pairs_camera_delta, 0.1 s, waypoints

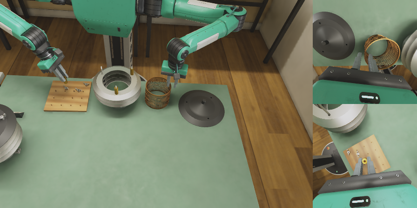R -423 -122 1074, 29 66 69, -28 75 -60, 14. L 73 -93 1108, -7 61 79, -98 -20 7, 22. Camera 945, 8 -61 -79

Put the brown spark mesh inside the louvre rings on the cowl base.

R: position x=+67 y=-36 z=-21 rotation rx=+0.2 ry=-0.1 rz=-0.6 grip=-14 | L: position x=+0 y=+0 z=+0 rotation rx=+0.0 ry=+0.2 rz=+0.8
